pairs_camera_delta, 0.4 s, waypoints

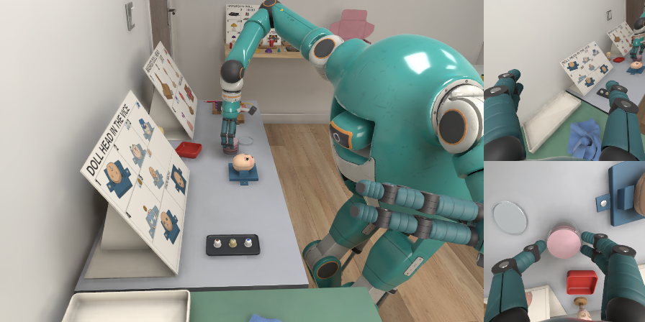R -39 -71 1216, -4 87 49, -18 48 -86, 53, tips 0 -37 146, 12 33 147, -12 33 146. L 157 38 401, -84 -24 48, 50 0 87, 126, tips 0 75 145, 12 -74 147, -12 -74 147. Base. Camera 1346, 3 -87 -50

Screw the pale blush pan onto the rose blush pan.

R: position x=+0 y=-7 z=-4 rotation rx=+1.0 ry=-18.1 rz=-10.5 grip=+10 thumb thumb_x=+0 thumb_y=-6 thumb_z=+0 index index_x=+0 index_y=+6 index_z=+0 middle middle_x=+0 middle_y=+6 middle_z=+0 | L: position x=+0 y=+0 z=+0 | base forward=+0 left=+0 turn_left=+0.0
